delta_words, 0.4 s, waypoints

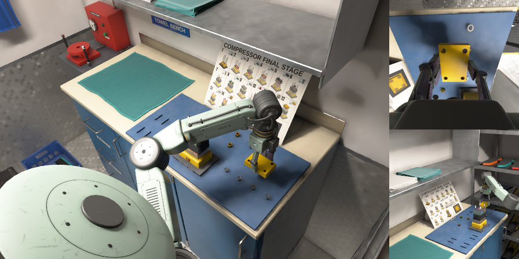R 155 800 640, 0 100 0, -72 0 -70, 58. Base. Camera 912, -6 70 71, 100 9 0

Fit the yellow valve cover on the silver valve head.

R up 1 close 10 B504517505
